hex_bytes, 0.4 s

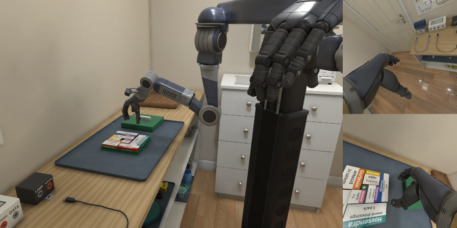R -190 439 1158, 0 100 0, -75 0 66, 66, tips 15 6 125, 24 87 125, 6 87 126, -10 40 64, -21 39 57. L 168 82 362, 0 100 0, 88 0 47, 96, tips 15 12 123, 21 -106 124, 4 -106 125, -12 -107 122, -28 -104 102. Base. Camera 542, 0 33 94, 100 0 0

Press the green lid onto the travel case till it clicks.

5FB93F7FE80880CB9B4F58008008008008008008008008008008008007FE7FF81E800800800800800800000800800800800800800800800800800800800800800800800800800
